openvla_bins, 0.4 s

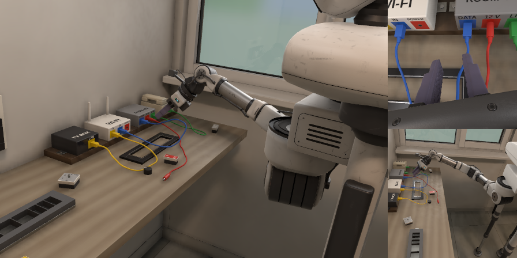R -122 -55 1335, -73 57 38, 23 -32 92, 28. Base. Camera 519, 8 -93 -35

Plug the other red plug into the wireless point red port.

143 154 74 132 76 109 64 128 128 128
